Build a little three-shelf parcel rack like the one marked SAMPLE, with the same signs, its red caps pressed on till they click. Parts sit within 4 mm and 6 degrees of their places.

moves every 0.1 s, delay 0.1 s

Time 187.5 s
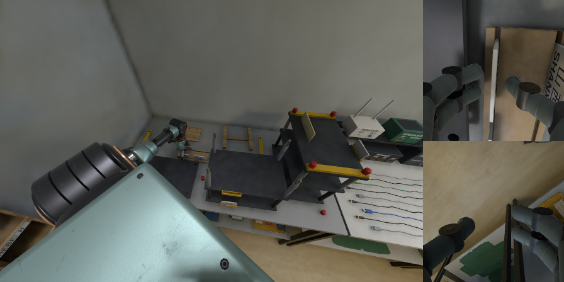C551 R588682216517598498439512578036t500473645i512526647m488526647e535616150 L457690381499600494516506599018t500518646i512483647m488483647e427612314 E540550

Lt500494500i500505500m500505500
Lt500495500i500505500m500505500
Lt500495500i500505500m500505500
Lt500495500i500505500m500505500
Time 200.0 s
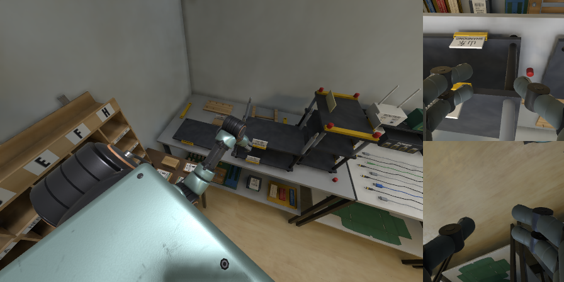C551 R588682216517599498439512578036t500473645i512526647m488526647e535616151 L535650366528589535407516532040t500529645i512472646m488472647e472629289 E540550

L472517508503472488500
L471517509503471488500
L471516510503472488500
L472516512502472487500
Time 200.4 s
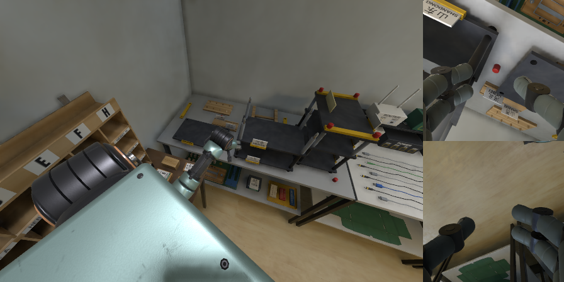C551 R588682216517599498439512578036t500473645i512526647m488526647e535616151 L523657370525583550405532494040t500529645i512472646m488472647e459631284 E540550

L472518513503472487500
L473518514503472486500
L473518515503472486500
L472518516503472485500
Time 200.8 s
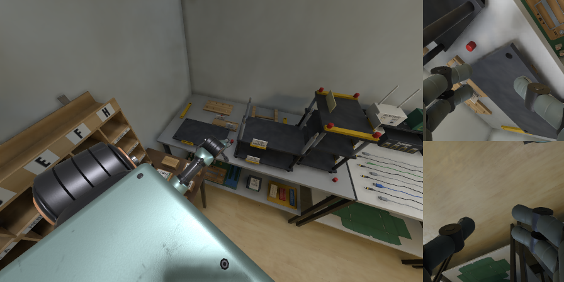C551 R588682216517599498439512578036t500473645i512526647m488526647e535616151 L512665376518577561423550460040t500529645i512472646m488472647e449631282 E540550

L472519516504473485500
L471520515504473484500
L471519515504473484500
L470520515504473483500
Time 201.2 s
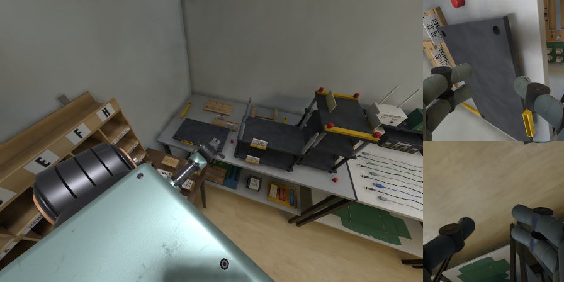C551 R588682216517599498439512578036t500473645i512526647m488526647e535616151 L500673383509570571456566439040t500529645i512472646m488472647e443630282 E540550

L471521515504474483500
L471521513504475484500
L476517510504479486500
L482513507503484490500
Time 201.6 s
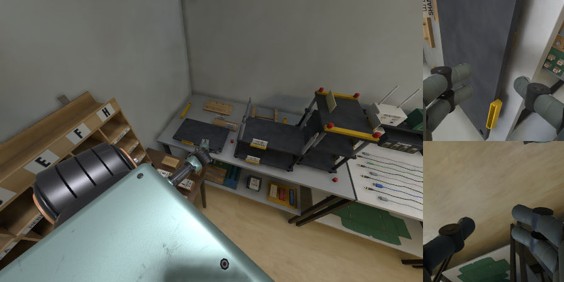C551 R588682216517599498439512578036t500473645i512526647m488526647e535616150 L488682389498565576495576435040t500529645i512472646m488472647e440629284 E540550

L490506503502492495500
L497501500501497498500
L500499499
hold
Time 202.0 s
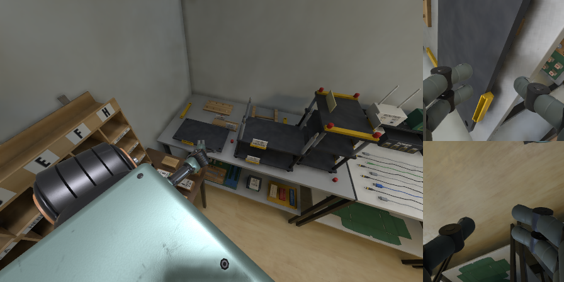C551 R588682216517599498439512578036t500473645i512526647m488526647e535616151 L485683390496564577503577436040t500529645i512472646m488472647e440629284 E540550

L500501501
L500509506
L500516513499500500500
L500521518
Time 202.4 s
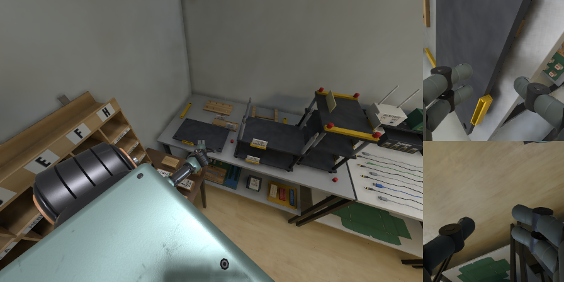C550 R588682216517599498439512578036t500473645i512526647m488526647e535616151 L486687393496564577503577436040t500529645i512472646m488472647e442629287 E540550

L500521522
L499514524
L499505525
L499501521
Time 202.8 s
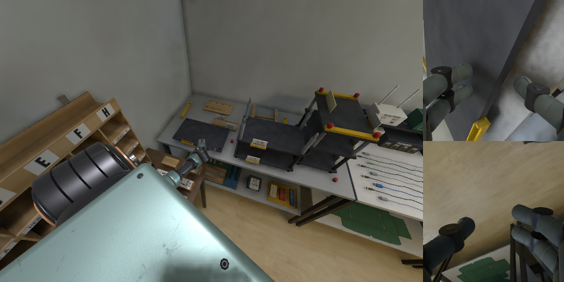C551 R588682216517599498439512578036t500473645i512526647m488526647e535616150 L485693402496565576503576436040t500529645i512472646m488472647e448628295 E540550

L499500516
L499499508
L499498502
hold
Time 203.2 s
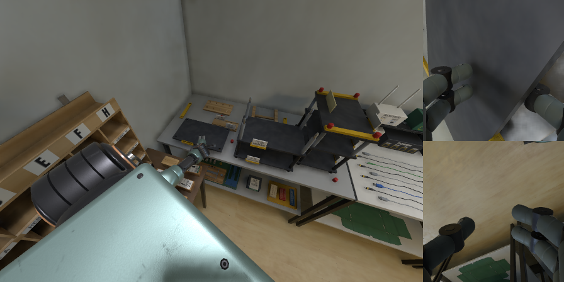C551 R588682216517599498439512578036t500473645i512526647m488526647e535616150 L485694407496565576503576436040t500529645i512472646m488472647e450627299 E540550

Lt500494500i500505500m500506500
Lt500488500i500512500m500512500
Lt500488500m500512500
Lt500502500i500512500m500512500
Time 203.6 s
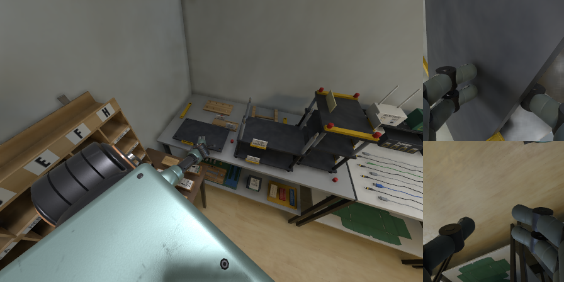C551 R588682216517599498439512578036t500473645i512526647m488526647e535616150 L485694407496565576503576435026t500522646i512479647m488480647e450627299 E540550

Lt500496499i500501500m500503499
Lt500478491i500512495m500514494
Lt500462480i500522489m500523488
Lt500459474i500530484m500531483
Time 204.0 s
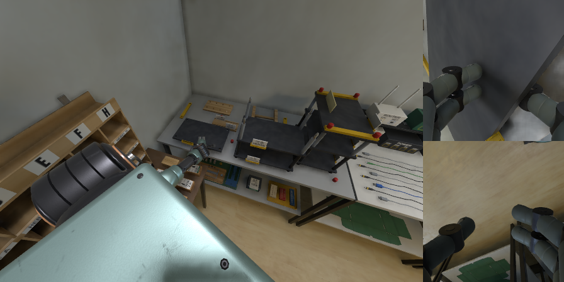C551 R588682216517599498439512578036t500473645i512526647m488526647e535616151 L485693407496564577503577437020t500518644i512480647m488480647e450627299 E540550

Lt500465479i500532484m500534483
Lt500471484i500534483m500536482
Lt500473484i500534482
L499504499495500499500m500536481
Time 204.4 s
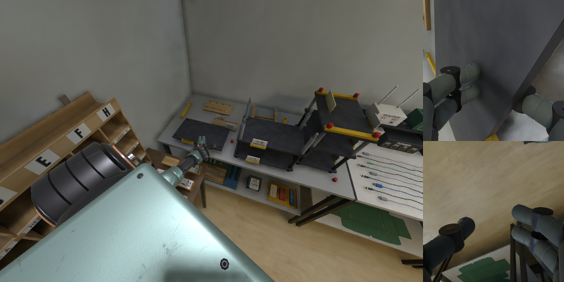C550 R588682216517599498439512578036t500473645i512526647m488526647e535616151 L485692408496561579503579439016t500513642i512480647m488479647e450627298 E540550

hold
hold
L499496499501500500500
L499488500508500500500
